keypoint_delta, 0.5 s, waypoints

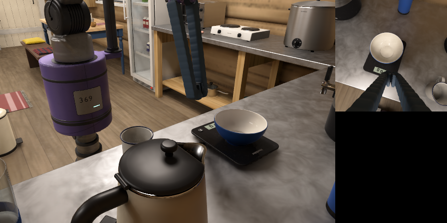R 88 287 701, 19 97 -18, -69 0 -73, 0. Camera 436, 0 45 89, 100 0 0

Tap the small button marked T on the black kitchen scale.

R468464530541500545458500457
